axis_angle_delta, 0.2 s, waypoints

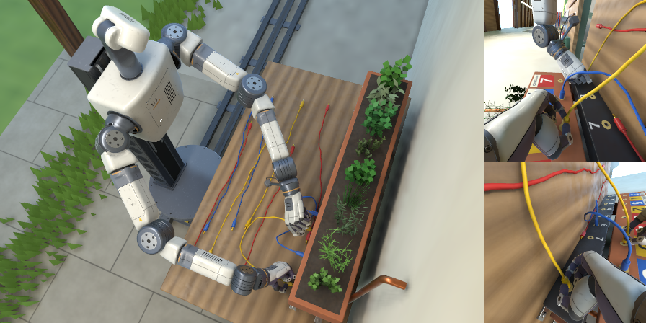R 748 -381 27, 69 -19 -69, 7 98 -20, 2, tips 18 34 106, 18 58 109, 6 45 63, -10 43 57, -22 42 51. L 743 -202 132, 74 -15 -66, 1 98 -21, 3, tips 17 -34 108, 19 -57 109, 6 -46 63, -10 -43 56, -22 -42 51. Base. Camera 799 -553 1422, -26 35 -90, 91 40 -10

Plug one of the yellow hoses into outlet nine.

right position: 0.2 -0.2 0.3; rotation: 0.29 -0.94 -0.17 0.6; gripper: 0.0; thumb: 0.3 2.7 -1.7; index: 0.7 -2.7 -2.6; middle: 0.0 0.0 0.0; ring: 0.0 0.0 0.0; little: 0.0 0.0 0.0
left position: 0.0 -0.1 0.0; rotation: 0.47 -0.52 -0.71 0.1; gripper: 0.0; thumb: 0.3 -2.6 -1.9; index: 0.7 3.0 -2.9; middle: 0.0 0.0 0.0; ring: 0.0 0.0 0.0; little: 0.0 0.0 0.0
base: 0.0 0.0 0.0
